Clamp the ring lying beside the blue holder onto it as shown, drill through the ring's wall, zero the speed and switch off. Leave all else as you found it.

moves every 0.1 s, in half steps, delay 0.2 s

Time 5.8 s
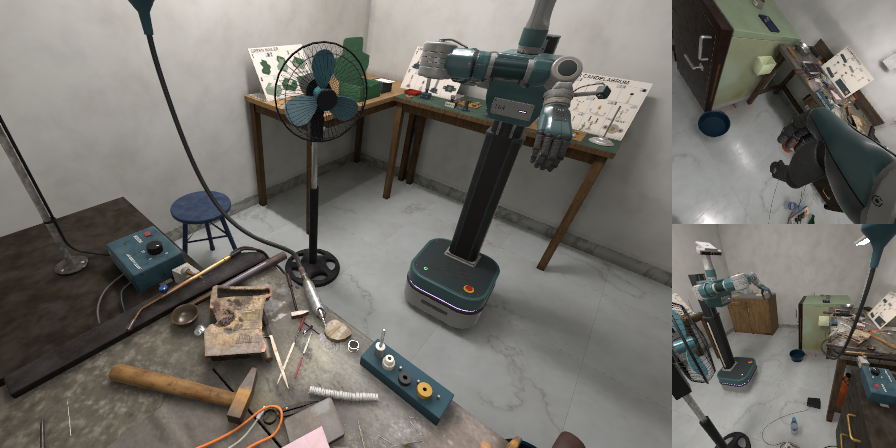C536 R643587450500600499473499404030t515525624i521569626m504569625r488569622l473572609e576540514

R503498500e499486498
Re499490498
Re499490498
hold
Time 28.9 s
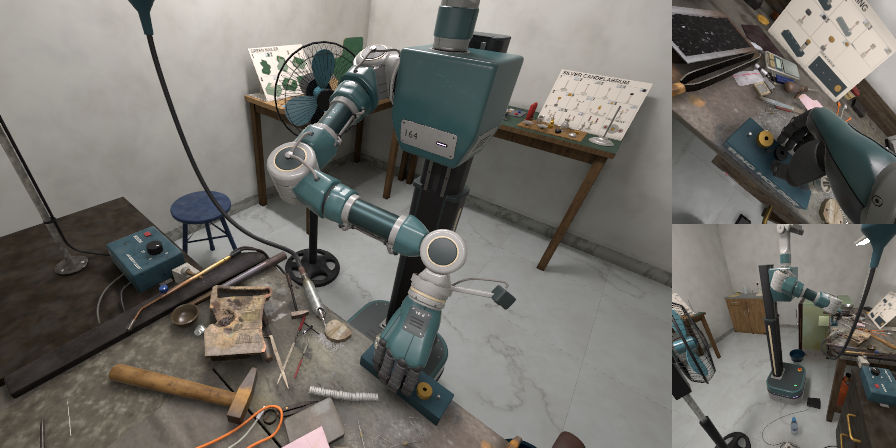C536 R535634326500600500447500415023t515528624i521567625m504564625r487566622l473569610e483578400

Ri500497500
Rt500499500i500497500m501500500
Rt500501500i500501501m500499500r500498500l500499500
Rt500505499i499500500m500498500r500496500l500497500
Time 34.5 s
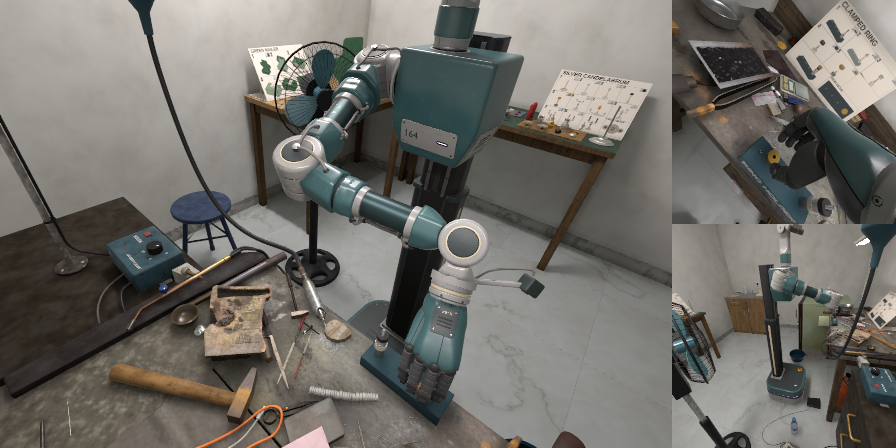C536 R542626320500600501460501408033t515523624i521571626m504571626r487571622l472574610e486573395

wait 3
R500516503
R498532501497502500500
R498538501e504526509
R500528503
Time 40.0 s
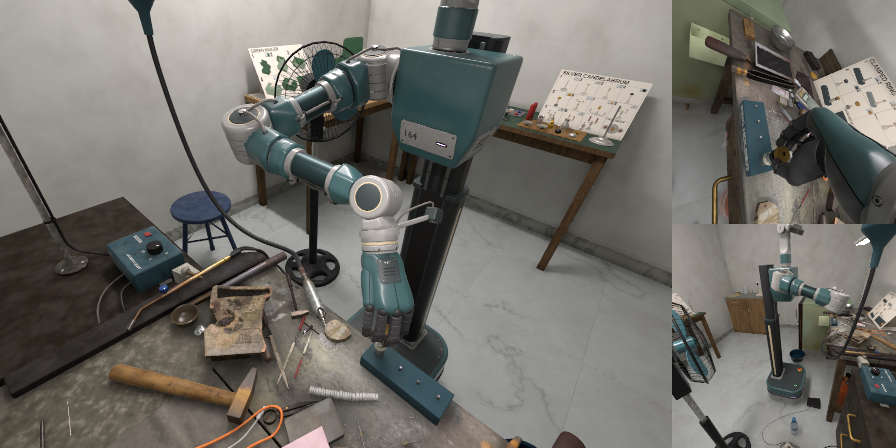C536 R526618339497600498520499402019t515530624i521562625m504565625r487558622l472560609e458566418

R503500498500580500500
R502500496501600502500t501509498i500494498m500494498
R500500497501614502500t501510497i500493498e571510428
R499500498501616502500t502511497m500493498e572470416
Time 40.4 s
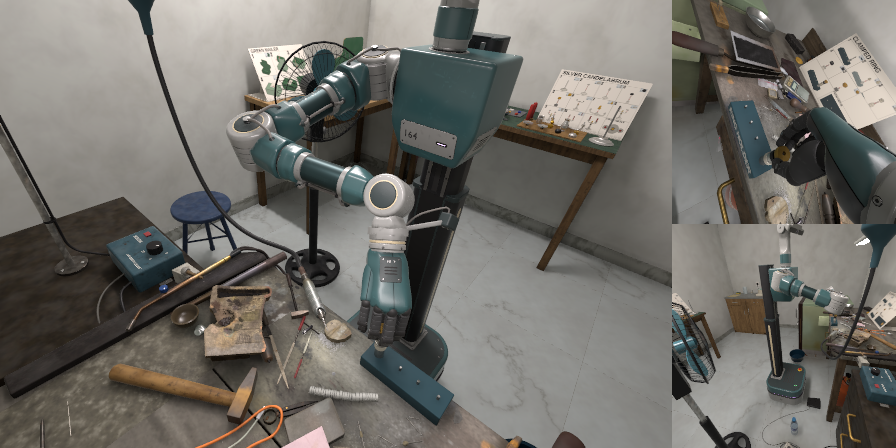C536 R526619339498600499490499400018t515531624i521562625m504565625r487558622l472560609e462570414

R496500498500616503500i499493498e576468421
R494500499502616503500t501510497e580490436
R496500501501616502500t500508498i499495499m501495498e575472440
R495500504501616502500t499509497i499494498m501495498e568434440
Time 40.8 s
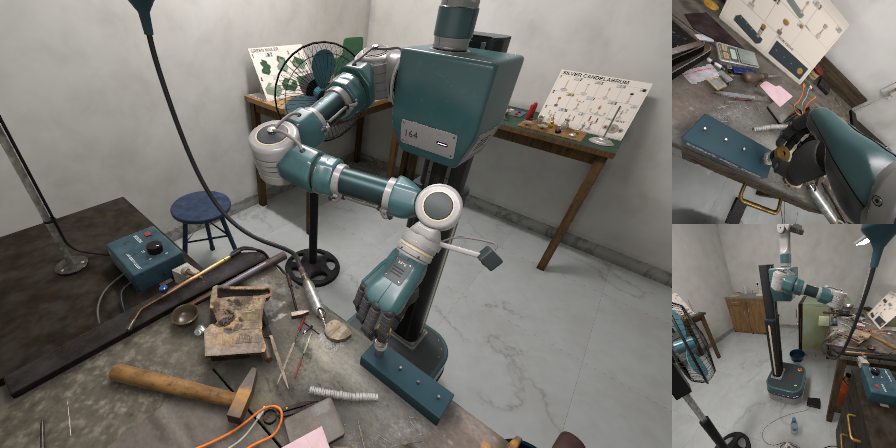C536 R525619338498600501422499437017t516531624i522561625m504564625r487558622l472560609e476568399

R495500504501616502500t499510497e562420446
R495500506501616502500e556440461
R496500508500616500500e545462474
R496500508500614500500t499512497e537480480
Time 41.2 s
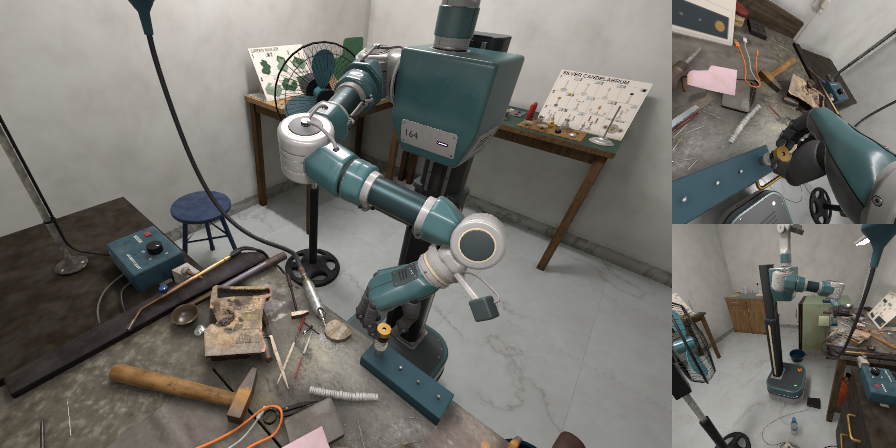C536 R525619338499600503401499513018t516530624i521561625m504564625r487558622l472560609e490558388

R498500507502614499500e522496493
R499500508500616497500
R500500510499616498500
R502502509499616498500
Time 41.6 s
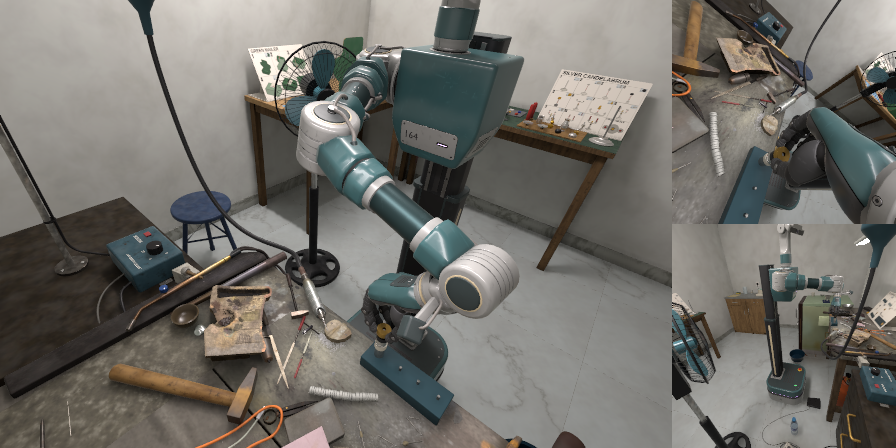C536 R524619338501600503440498580018t516530624i521561625m504564625r487558622l472560609e498553384

R504502509500614500500
R504502509499614498500
R506502508499616498500t499512497i500496499
R505502506499616498500e411526561
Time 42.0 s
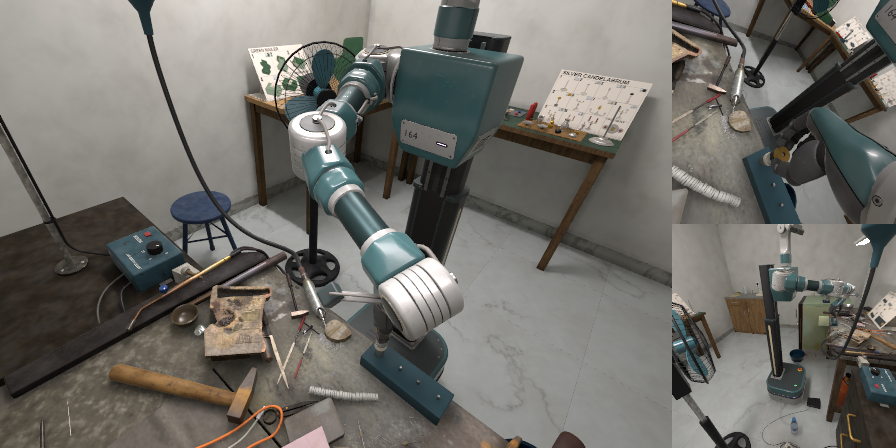C536 R524619339502600501517499599018t516530624i521560625m504563625r487558622l472560609e493559387

R506502505499616498500e408522571
R508502504497616500500
R510502503496616498500t502511497i500498500
R508500501496612498500
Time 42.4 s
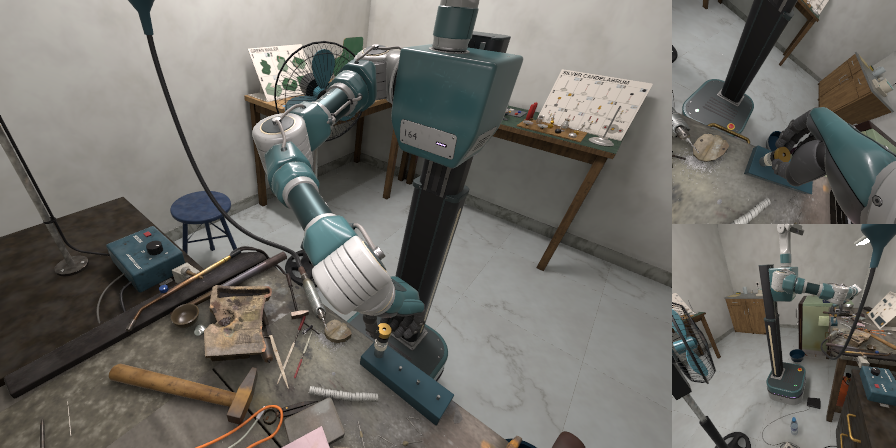C536 R524619340501600499588499548017t514529624i521560625m504564625r487558622l472560609e472564402

R507500500498594497500m500496499
R507500500498568497500t503510497
R504500499497538500500t503509498i499498499
Rt502506499i499499500m500496499
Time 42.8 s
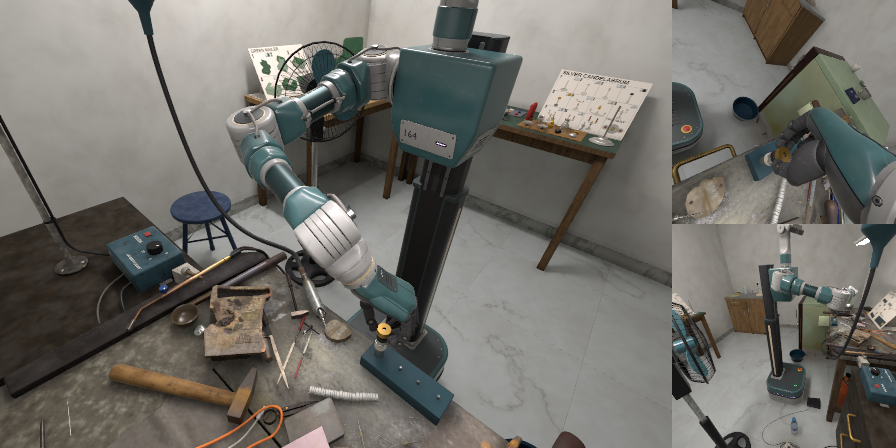C536 R525619340500600498599499485017t514530624i522560625m504564625r487558622l472560609e462565412

Rt500502500i500499500m500499500
Rt499500500i501500500m500501500r500501500
Rt499499500i501501500m500502500r500502500l500502500
Rt499498500i500502500m500502500r500503500l500503500
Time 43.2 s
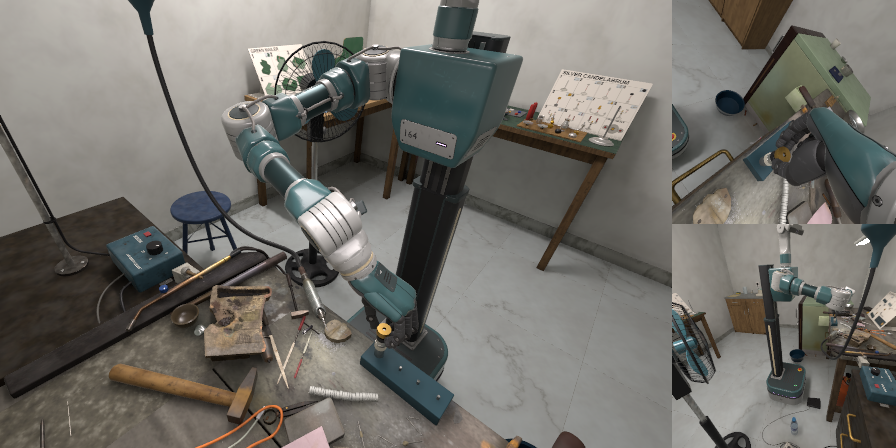C536 R525619340500600497595499469019t514529624i522560625m504565626r487558622l472560609e459564415

Rt500498500i500503500m500503500r500503500l500504500
Rt500495500i500507500m500505500r500507500l500507500
R503500500i500507500m500503500r500509500l500510500
Rt501498500r500508500
Ri499503500
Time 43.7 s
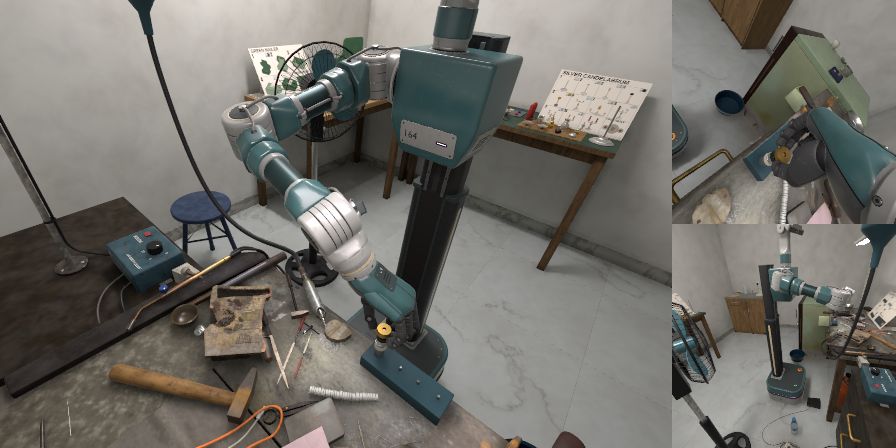C536 R525619340500600497595499469028t514525624i522566625m504570626r487564622l472566609e459564415

R503500500500486500500t501500500
R502500499500464500500
R502500499500434500500
R500500500500408500500
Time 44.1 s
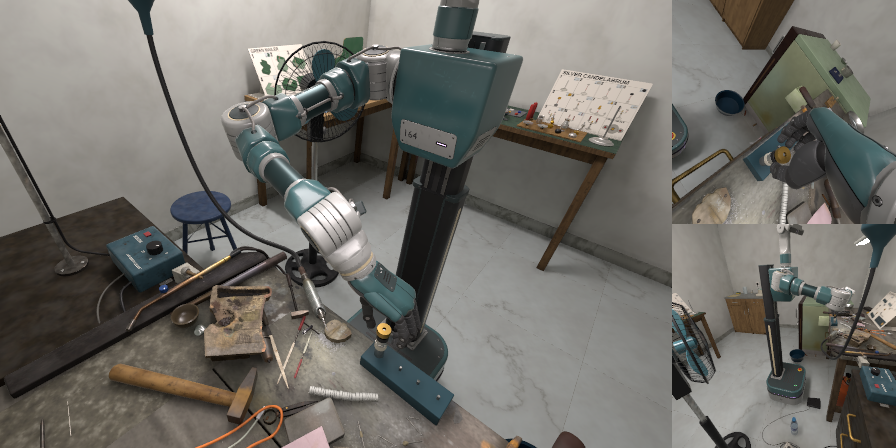C536 R525619340500600497596499472031t515524624i521570625m504570626r487570622l472572609e459564415

R502500499500390500500
R502500499501384502500
R502498499501384502500
R500498500501384502500
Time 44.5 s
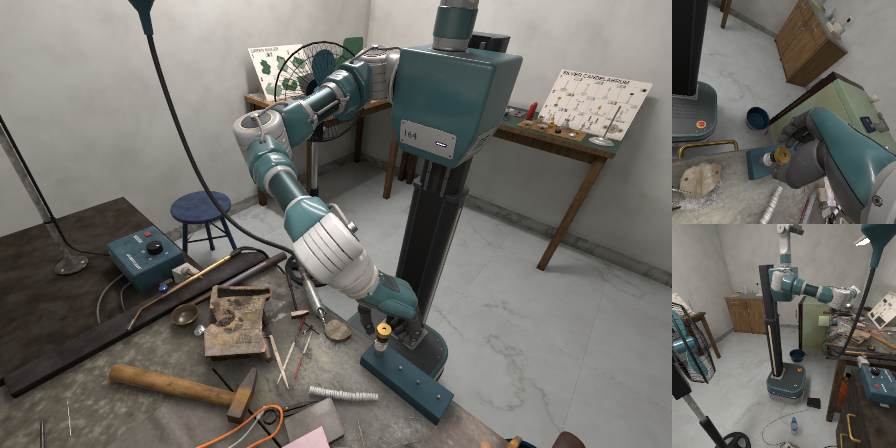C536 R525619340503600497592498539032t515524624i521570625m504570626r487570622l472572609e473564400

R499498498501384502500
R500498497500384503500
R502498499500384503500
R502498499500384503500
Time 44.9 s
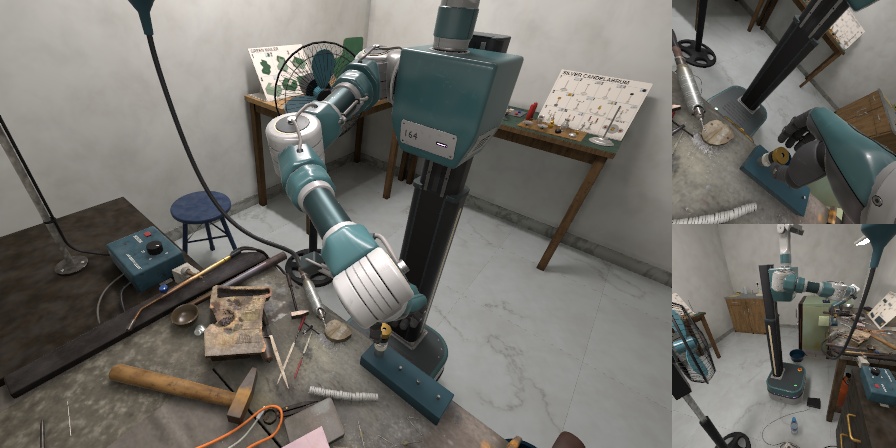C536 R525619340504600499545499589032t515524624i521570625m504570626r487570622l472572609e487560390

R500498500500384503500
R499498498500384503500e517478490
R500500500501384502500e500488497
R503500500501384502500e482504509
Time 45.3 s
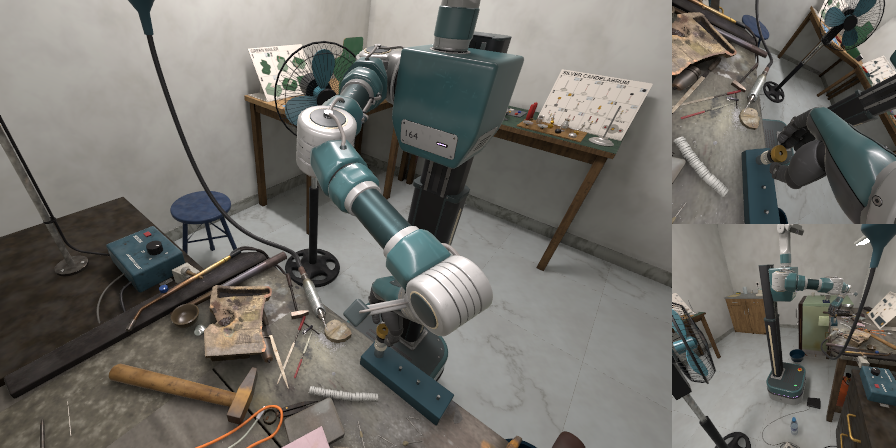C536 R525619339503600502467499594032t515524624i521570625m504570626r487570622l472572609e497554384

R504500502500386500500e466514515
R506500501499386498500e453526525
R506500501500386500500e444528532
R505498504500386500500e435536540
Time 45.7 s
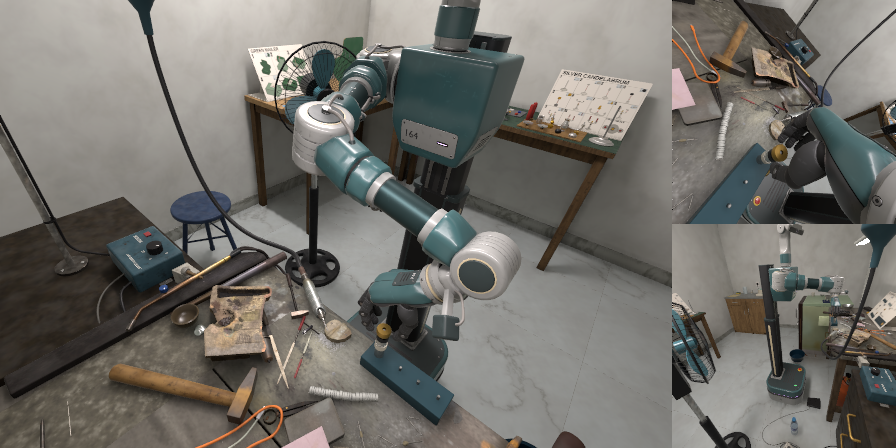C536 R525619339500600504409499541032t515524624i521570625m504570626r487570622l472572609e494554385

R505500504498386501500e425534550
R504500505497386500500e421528558
R502498503497386500500e418502561
R504500505500386500500e416486565
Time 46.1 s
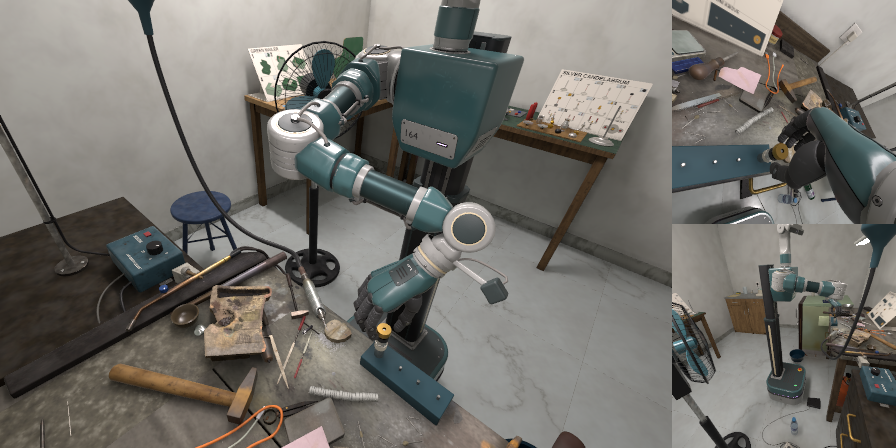C536 R526619339498600503407499463032t515524624i521570625m504570626r487570622l472572609e482561393

R502500503500384500500e420478570
R502500503499384498500
R501498504499400498500
R500498503499422498500t500501500i500499500m500499500r500499500l501499500
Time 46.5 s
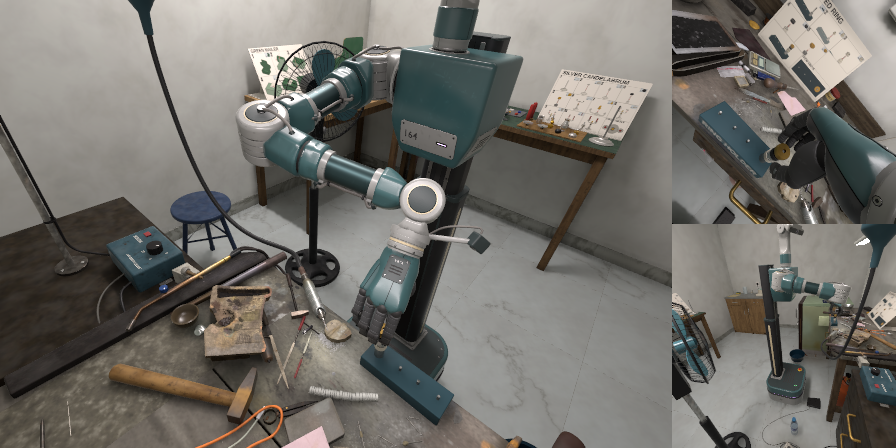C536 R526619339496600500462499407032t515524624i521570625m504570626r487570622l472572609e466559405

R501500502500452497500t500505500i500495500m500494500r500495500l501494500
R502500499500478497500
Rt500505500i500495500m500499500r500495500
Rt500504500i500494500m500500499r500495500l500496500
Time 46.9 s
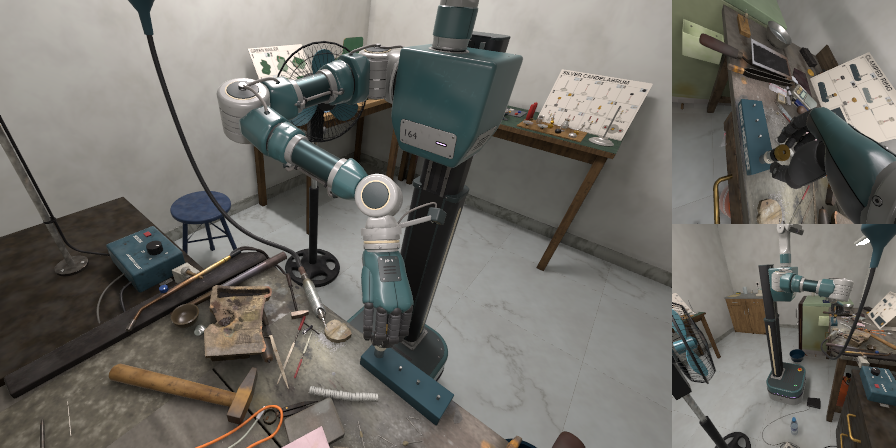C536 R526619340497600498520498402027t515526624i521567626m504568626r487567622l473569609e457552414

Rt500504500l500496500
Rt500500499i500498499m500498499r500496500l500495500
Rt500504498i500496498m500496499
R503500500500504500500t501508498i500494498m500495499
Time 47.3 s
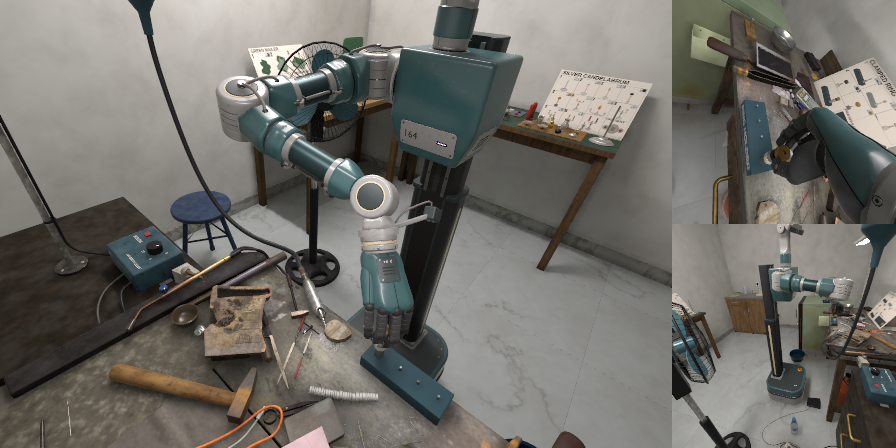C536 R526619339498600498521498402021t515531624i521564626m504568626r487562622l473564609e457552414

R503500500500524500500t500507499i500495499
R503500500501550502500t500507499i499495499
R502500499501580502500
R500500497501602502500t501507498i499494498m501495498
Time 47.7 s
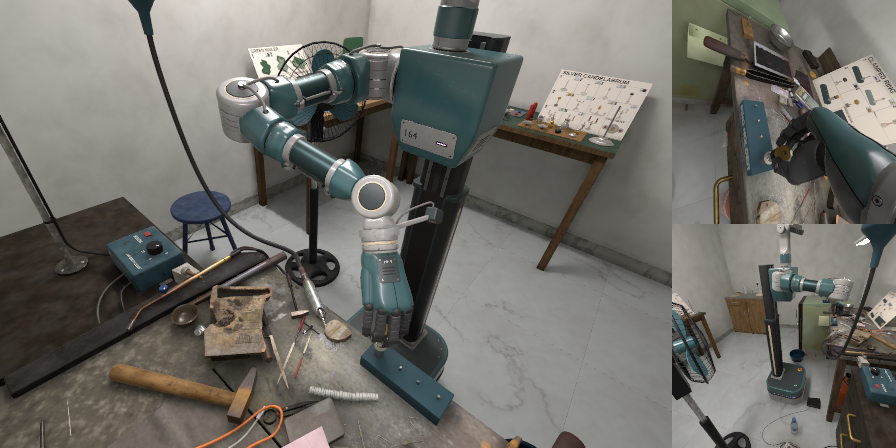C536 R526619339498600498515498401018t516532624i521563625m503567626r487560622l473561609e458553414

R500500497501614502500t501508497i500493498m501494498
R499502498501616502500t501510497i500492498
R497500500501616502500e585532440
R497500502501618502500e584522445
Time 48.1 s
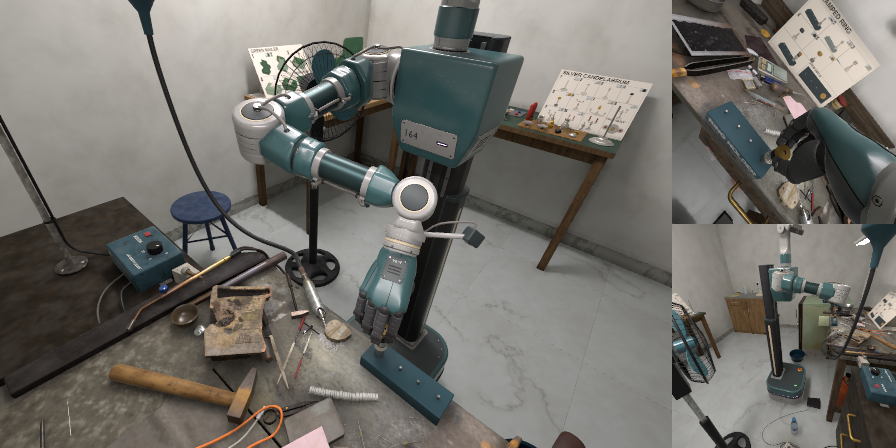C536 R526619339498600500452499412017t516533624i521563625m504567626r487560622l473561609e468561404

R495500504501618502500e579494446
R496502505502616503500t499509497e572456446
R495502506502616503500e565432450
R496500508503616500500e557440460
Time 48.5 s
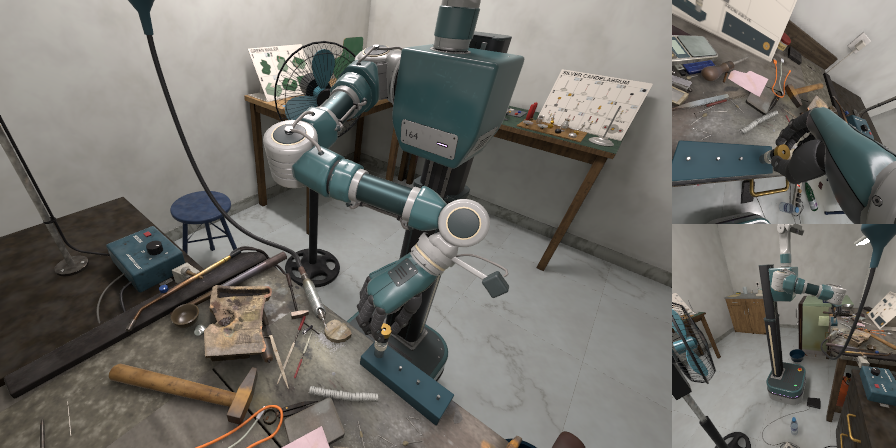C536 R526619338499600502403500474017t517533624i522563626m504567625r487560622l473561609e484565393

R496500508502616499500e545468477
R497500510502616499500t498512496i499494498m500497499e537484483
R499502508502616499500e522500493
R499502508500616500500
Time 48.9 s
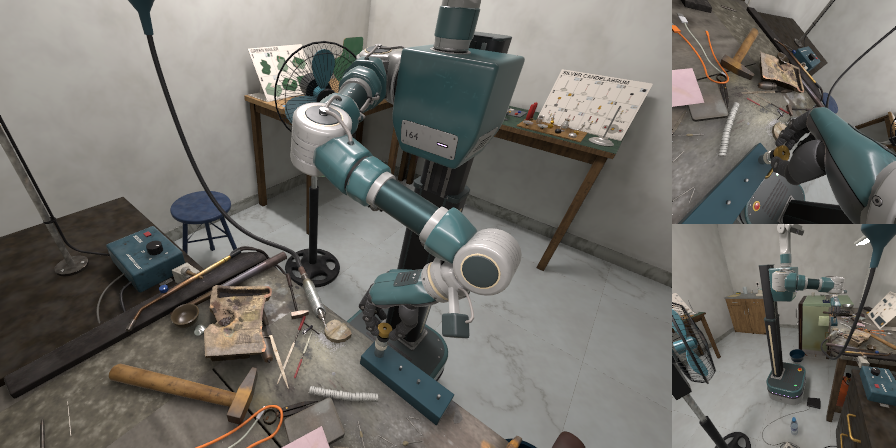C536 R525619338500600503414499551017t517532624i522561625m504565625r487560622l473561609e496554385

R500502507499616498500
R502502509499618498500
R503502508500618497500
R505504506500616497500
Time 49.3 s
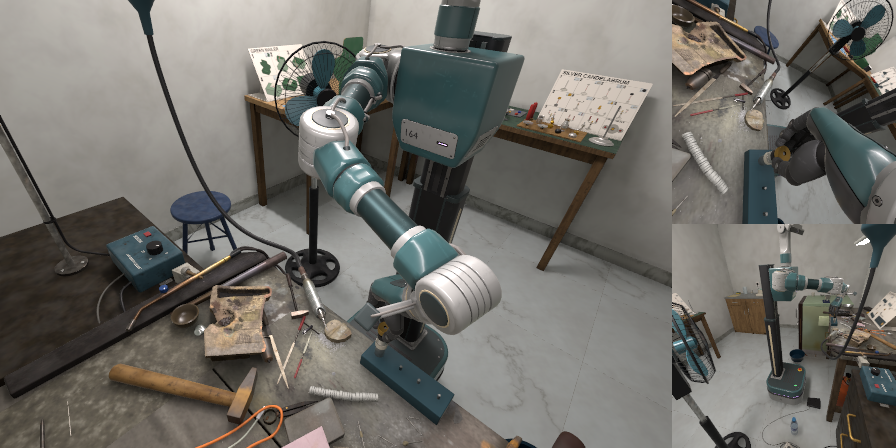C536 R524619339502600501488499599017t515532624i522561625m504566625r487560622l473561609e495557386

R506502505499616498500
R508502507499616498500
R509502506498616497500t501513496i499497499
R510502503498616497500
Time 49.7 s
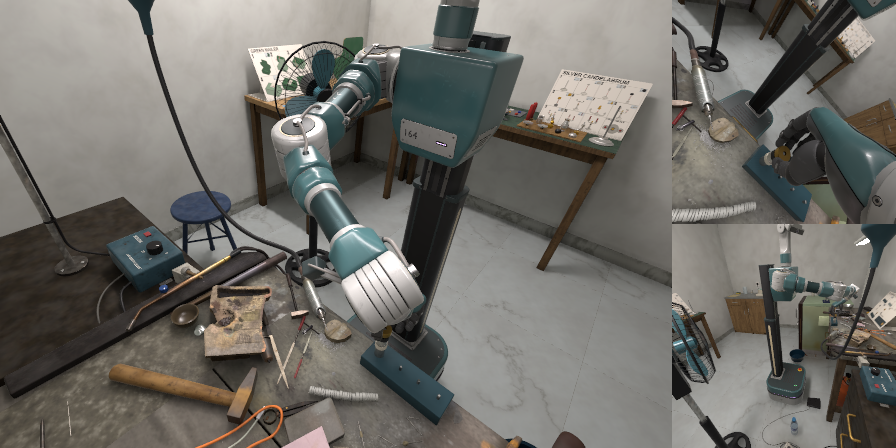C536 R524619340502600500555499584017t515531624i522561625m504565625r487560622l473561609e485562391

R511500502499618498500e416514582
R511500502499612498500e427502576
R510500500498592497500
R507500500498566497500
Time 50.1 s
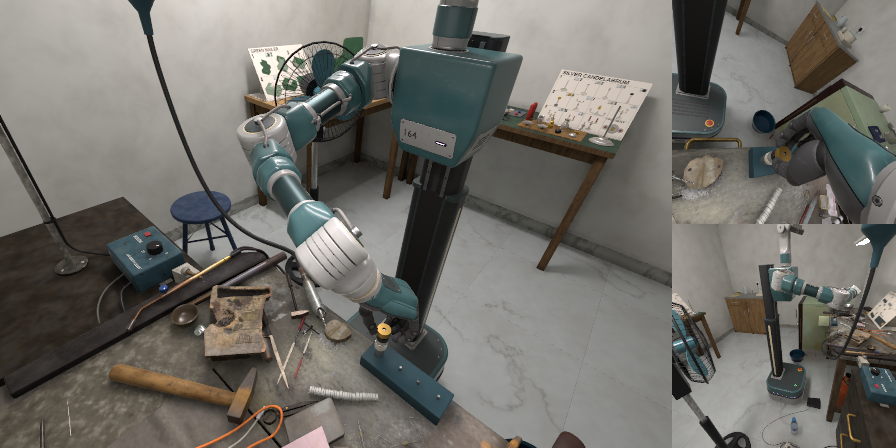C536 R524619340500600498598500518017t515531624i521560625m504565625r487560622l473561609e467566406

R506500498498536497500
R506500498t502509498r500499500
Rt501503500i500499500m500499500r500499500
Rt500499500i500501500m500501500r500501500l500501500
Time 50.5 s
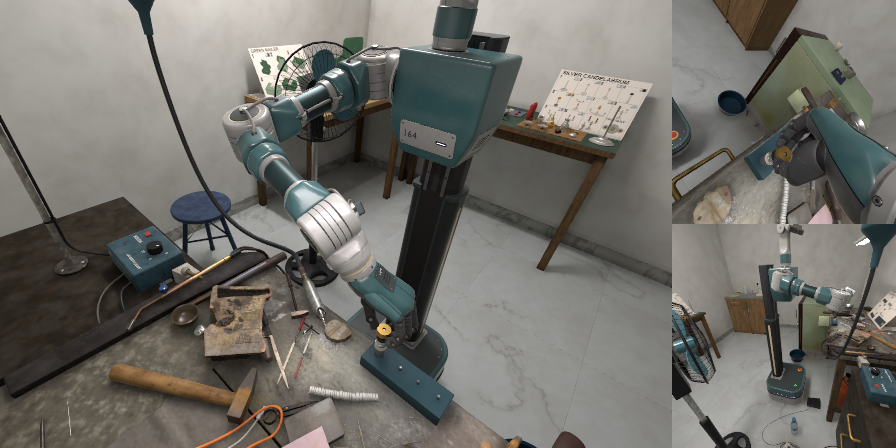C536 R525619340500600497595499470017t514532623i521561625m504566625r487560622l473561609e459565415

Rt500499500i500502500r500502500l500502500
Rt500499500i500503500m500502500r500503500l500503500
Rt500499500i500503500m500503500r500504500l500503500
Rt500497499i500504500m500504500r500504500l500504500
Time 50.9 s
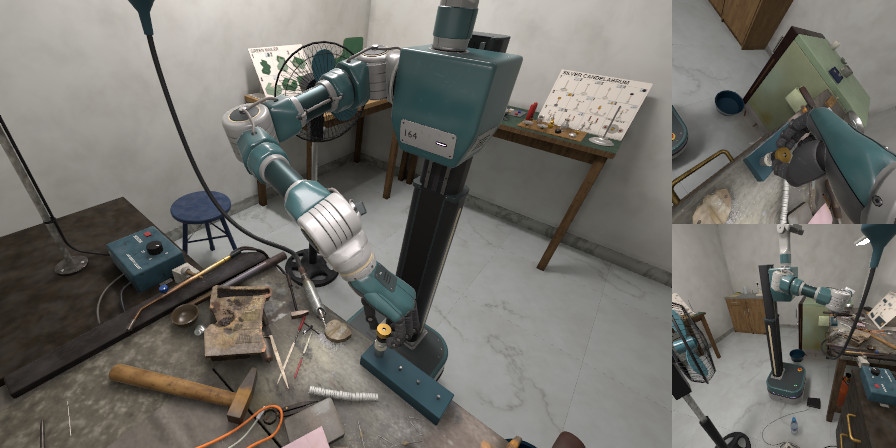C536 R525619340501600497595499469021t514528624i521562625m504566625r487561622l473562609e459565416

Rm500502500r500503500
hold
R503500500500498500500t500499500i500503500r500504500l500504500
R501500502500482500500t501499501r500506500l500505500
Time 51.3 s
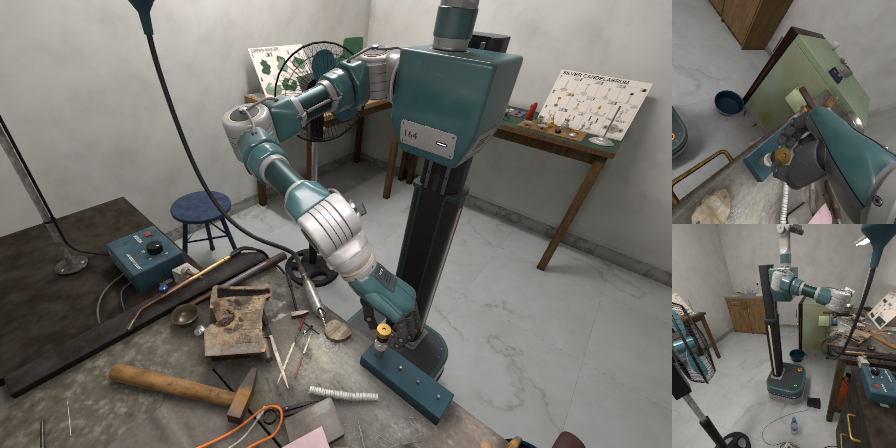C536 R525619340501600497595498469027t514526623i521566625m504570625r487565622l473567609e459565416

R500500500500458500500t501499501i500503501r500505500l500505500
R502500499501428502500t501499501
R500500497501404502500
R502498499500390500500
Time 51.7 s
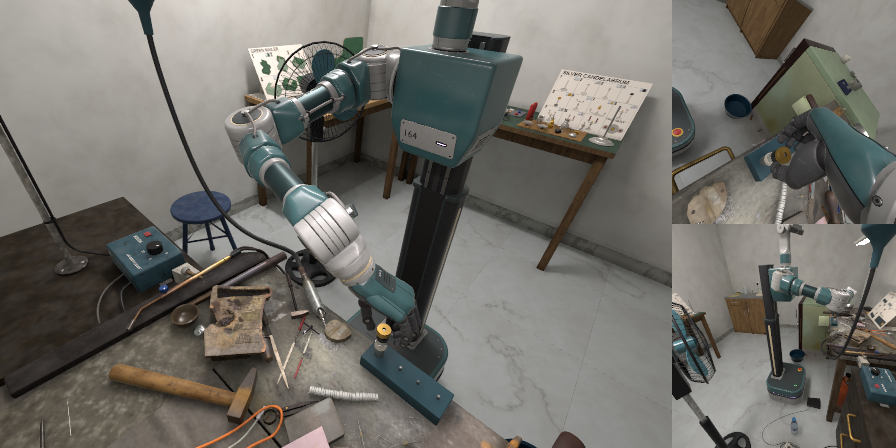C536 R525619340501600497599498488030t515524624i521569625m504570625r487571622l473572609e461566414

R502498499500384500500
R500498500500384500500
R500498497501384502500
R500498497500384503500
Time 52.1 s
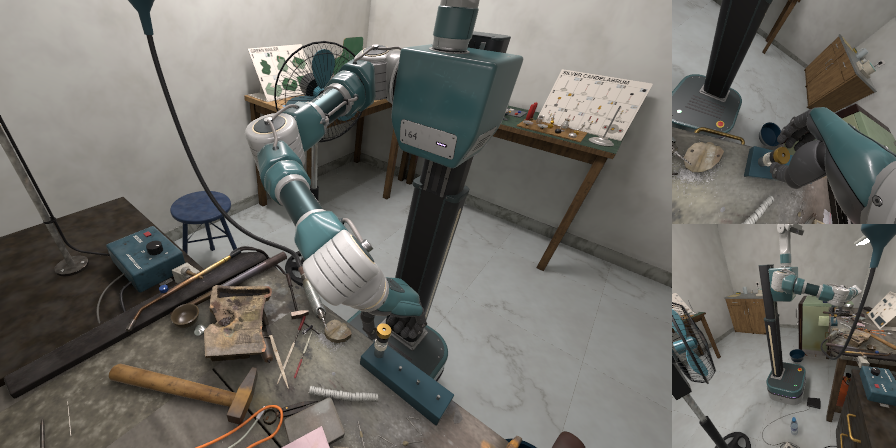C536 R525619340504600498580498560031t515524624i521570626m504570625r487571622l473572609e474564399

R500498497500384503500
R499498498500384503500
R500498500500384503500
R502498499500384503500
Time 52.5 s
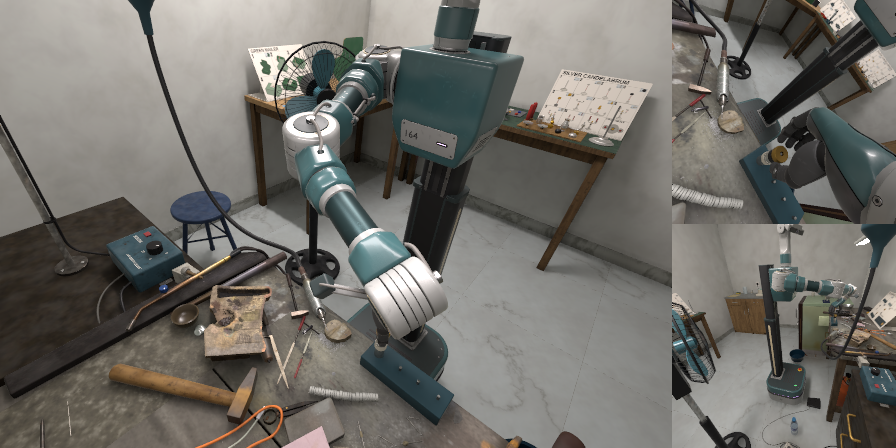C536 R525619339504600501513499599031t515524624i521570626m504570625r487571622l473572609e492559387

R502498499500384503500e512480493
R502500499500386503500e494492502
R501500502500386500500e474506512
R503500500500386500500e463514517
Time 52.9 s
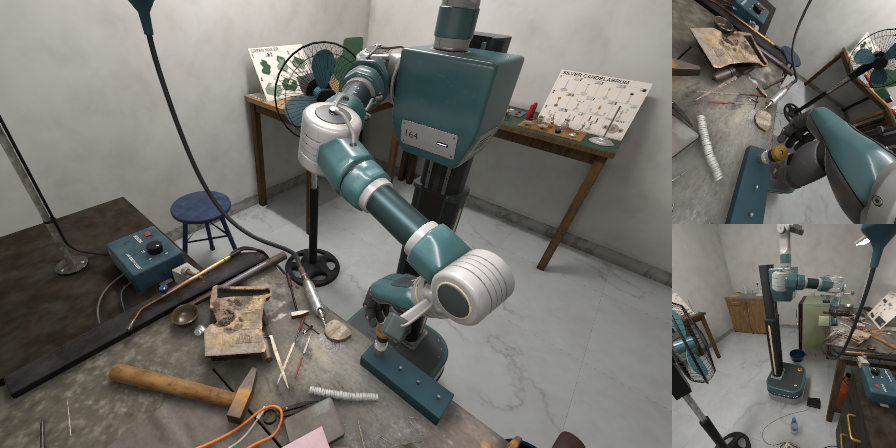C536 R525619339502600503437499578031t515524624i521570626m504570625r487571622l473572609e498554384

R504498502500384500500e452528526
R505500504500386500500e442530533
R505500504499386498500e434534542
R504500502499386498500e428534551
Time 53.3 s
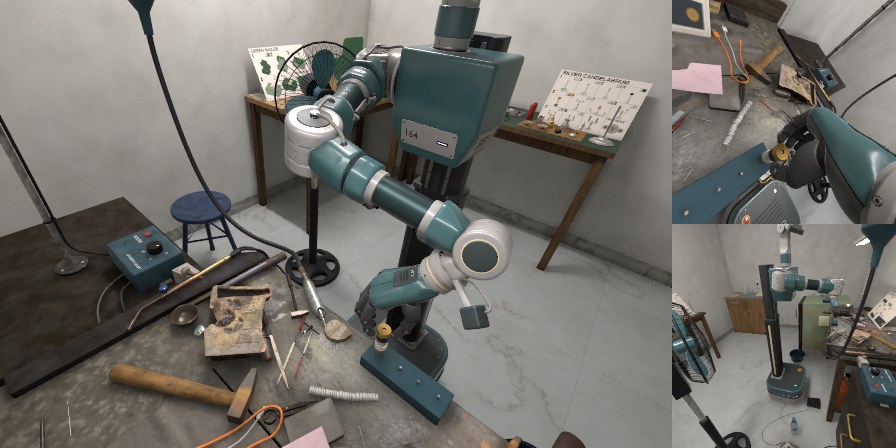C536 R525619339499600504400499508031t515524624i521570626m504570625r487571622l473572609e491556387

R504498502498386501500e421524558
R504498505498386501500e418498561
R504500505499386498500e417486566
R501500504499386498500
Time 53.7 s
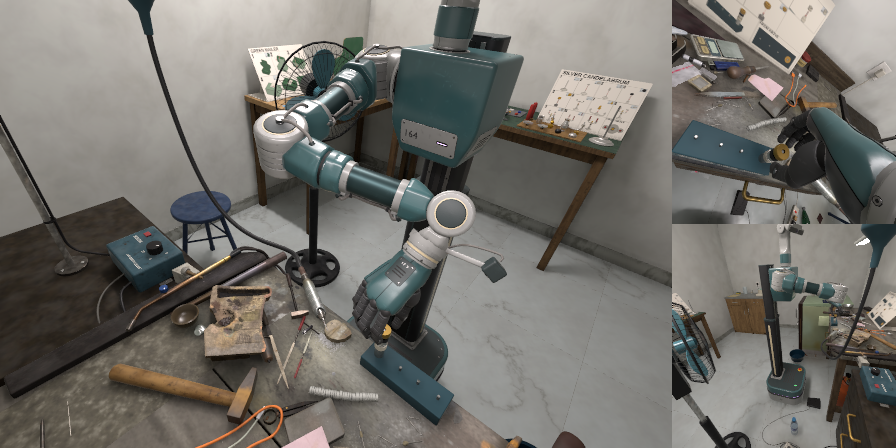C536 R526619339497600502425499434031t515524624i521570626m504570625r487571622l473572609e478562396

R501500504499386498500
R501498504499402498500
R501498502499426498500t500502500i500497500m500499500r500498500l500498500
R503500500499458498500t500505500i500494500m500495500r500495500l500495500
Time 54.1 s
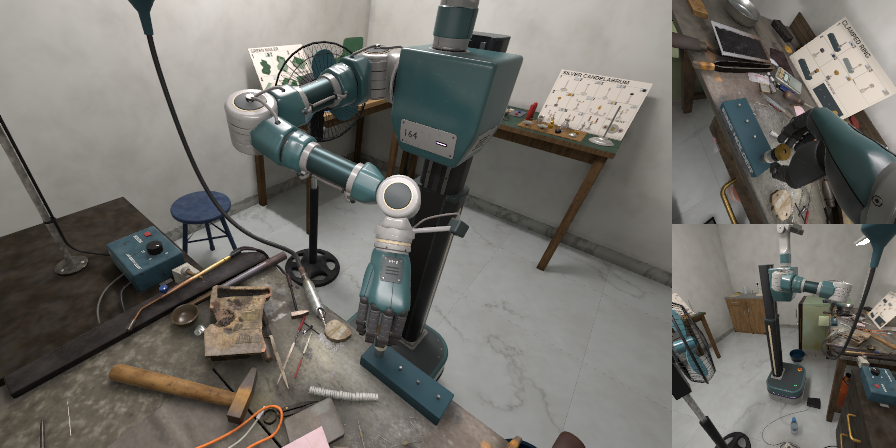C536 R526619339496600499494499400031t515524624i521570626m504570625r487571622l473572609e462557409

R502500499500482497500t500505500i500494500r500495500
Rt500505500i500494500m500501500r500494500l500495500
Rt500504500i500496500m500501500r500494500l500496500
Rt500504500i500499500l500496500
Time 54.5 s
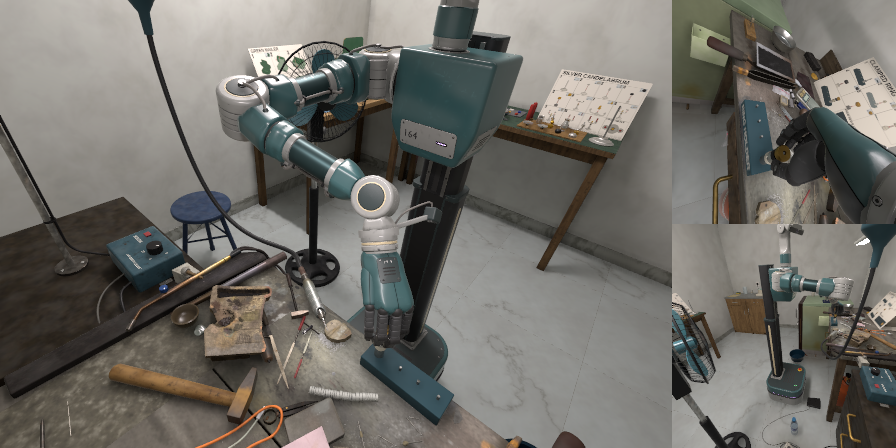C536 R526619339498600498521498402023t515528624i521564626m504568626r487566622l473568609e457552414

Rt500503499i499496498m500497499r500496500l500495500
Rt500504498i499494498m500496499
R503502500501508502500t500504498
R503500500501530502500t500506498i500494498
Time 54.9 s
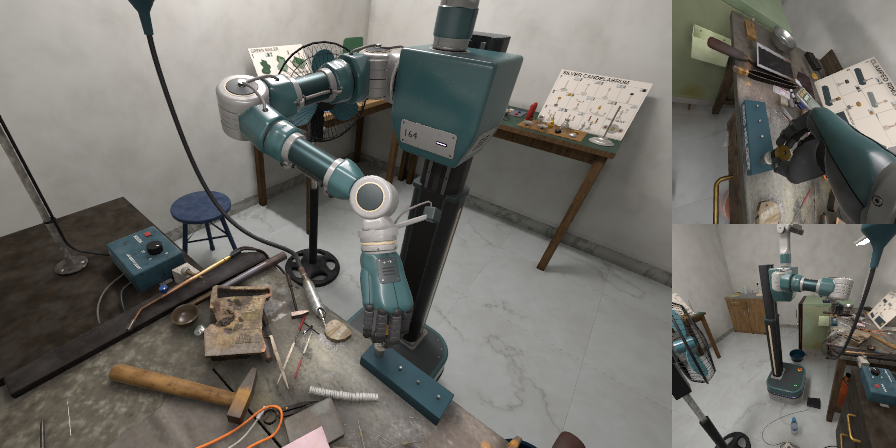C536 R526619340498600498521498402020t515531624i521564626m504568625r487560622l472562609e457552414

R503500500501556502500t500507498i500493498
R502500499500586500500t501508498m500496499
R500500497500606500500t501508498i499493498m500495499e559550446
R498500497500616503500t501509497i499492497
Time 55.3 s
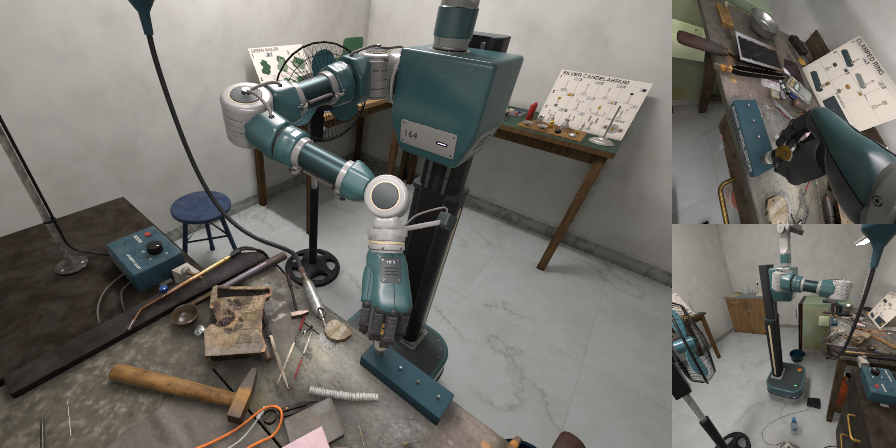C536 R526619339497600499495499400017t515533623i522562625m504568625r487559622l472561609e460554412

R497500500502616503500m501495498e582536436
R496500501502616503500
R497500502501616502500i499492498e582522449
R496500505501616502500e575486447
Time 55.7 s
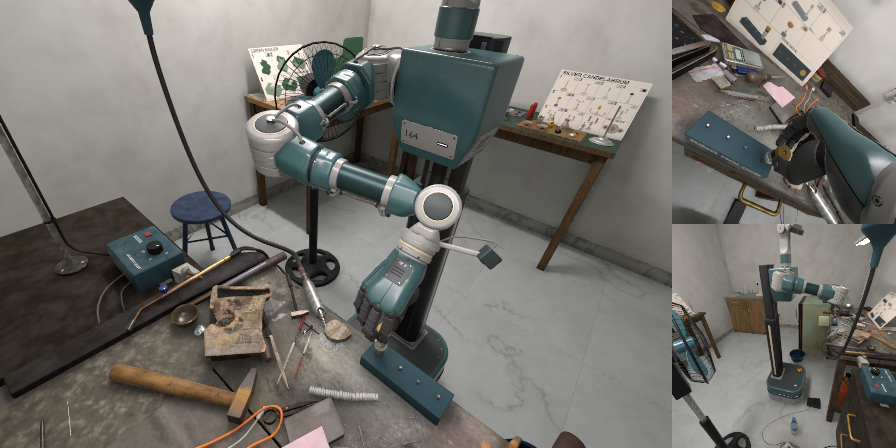C536 R526619338498600502419499442016t516533623i522562625m504567625r487559622l472561609e477565397

R495500506501616502500e567444446
R495500506502616503500e563434454
R496500508503616500500e557446463
R497500510502616499500e545468474
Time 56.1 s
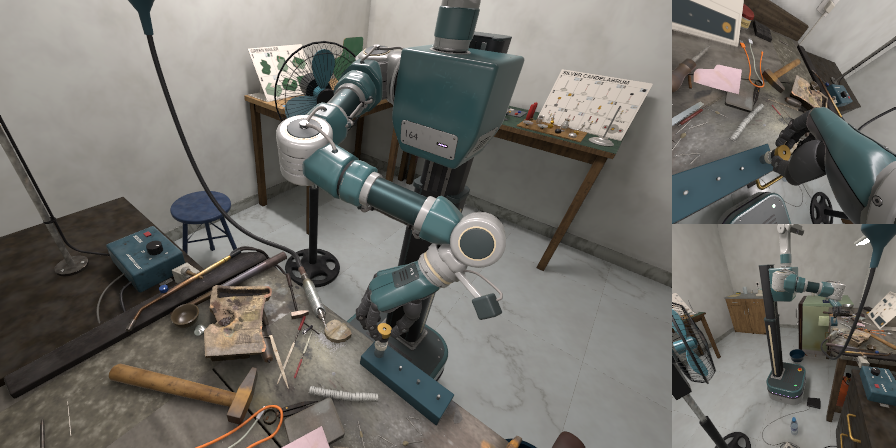C536 R525619338499600502400499509017t517532623i522561625m504566625r487559622l472561609e488561389

R496502508502616499500e532486486
R499502508502616499500e518504497
R500502507500616497500t498512497i499495499m500498500
R502502509499616498500
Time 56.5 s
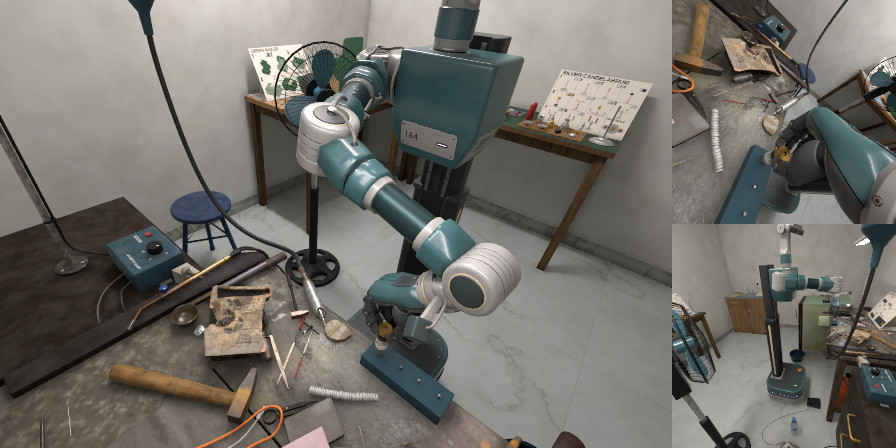C536 R524619338501600503437498578016t517531623i522560625m504565625r487559622l472561609e498554384

R503504508499616498500
R503504508499616498500
R505504506500616497500
R506504505498616497500
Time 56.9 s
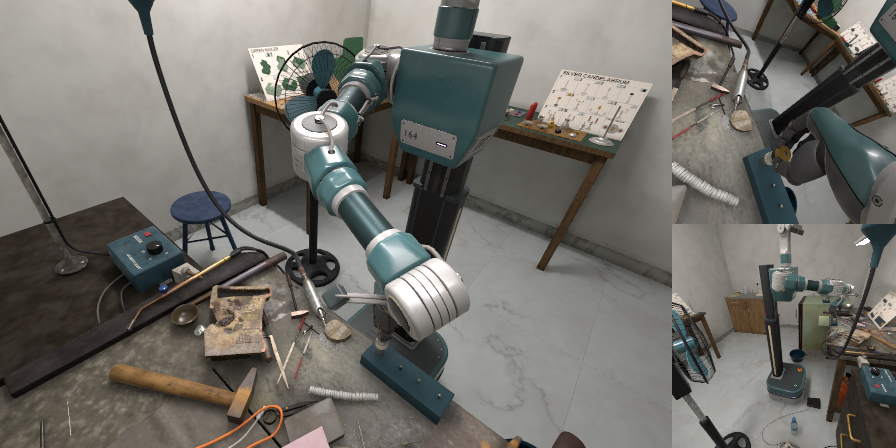C536 R524619339502600501513499599016t515532623i522560625m504566625r487559622l472561609e495558386

R511504504498616497500
R511502504498616497500t501512497
R512502503498616497500
R511502502499616498500
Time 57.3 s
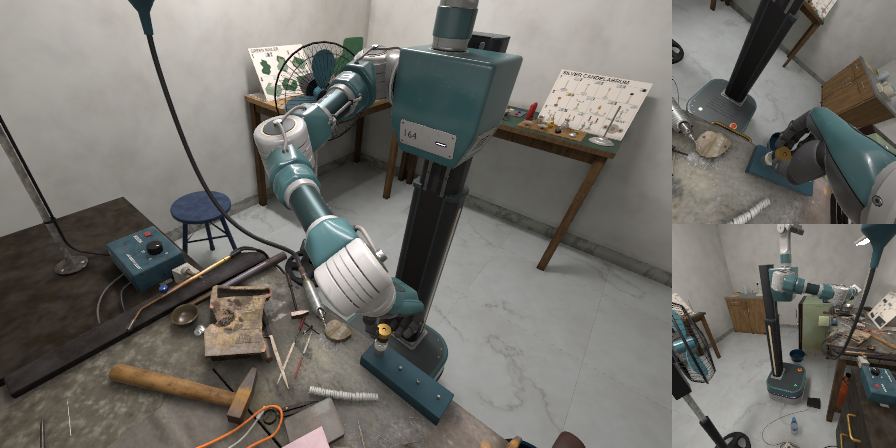C536 R524619340501600499580500560017t515531624i521559625m504565625r487559622l472561609e479563396

R510502500498608497500
R509500498498588497500
R508500497498560497500
R508500497499530498500t503514496i499495498m500495498r500498500l500498500
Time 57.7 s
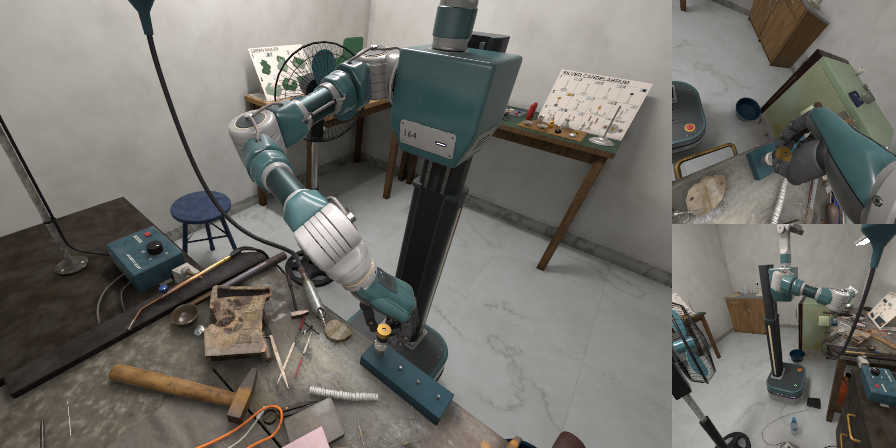C536 R525619341500600498599500487016t514531624i521559625m504566625r487559622l472561609e464566411

R505500496497510500500t502509498i500497499m500497499l500499500
Rt500501500i500499500m500499500r500501500l500501500
Rt499499500i500501500m500501500l500502500
Rt499499500i500502500m500502500r500503500l500503500
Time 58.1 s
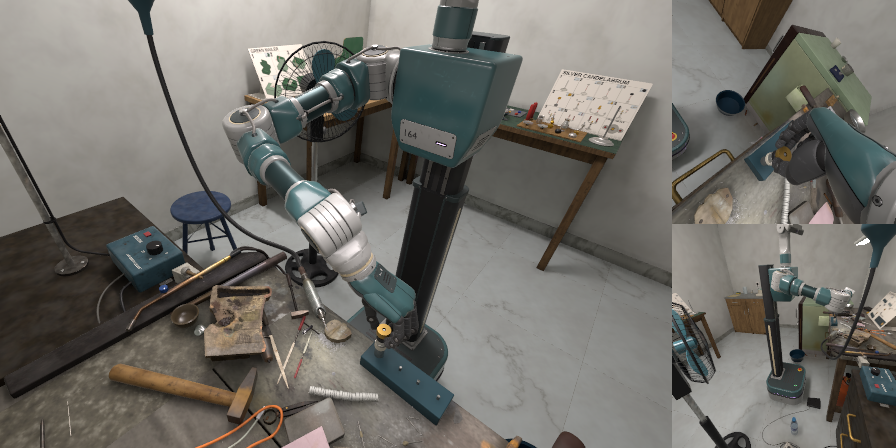C536 R525619340500600498595499468016t515531624i521559625m504565625r487558622l472560609e460566416

Rt500499499i500503500m500503500r500503500l500503500
Rt500498499i500503500m500504500r500504500l500503500
Rt500495500i500509500m500505500r500509500l500509500
R503500500t500494500m500502500r500509500
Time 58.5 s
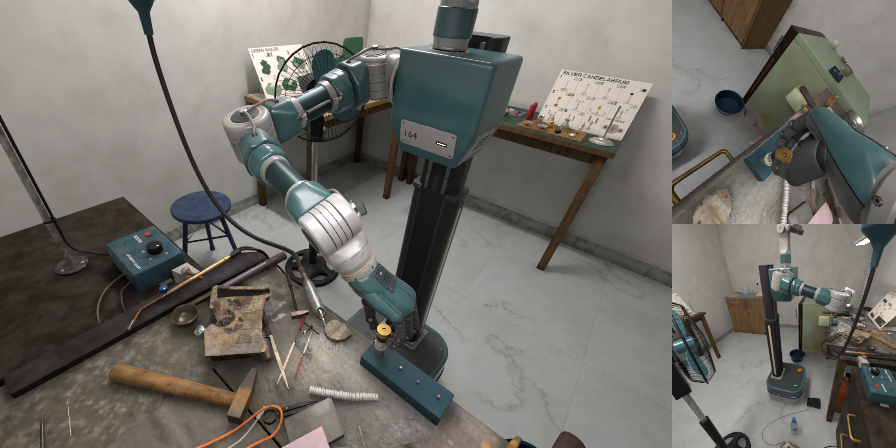C536 R525619340500600497595499468022t515528624i522562625m504568625r487561622l472563609e460566416

R503500500500498500500t500496500r500506500l500507500
R503500500500482500500t500499500m500499500
R502500499500458500500
R500500500500428500500
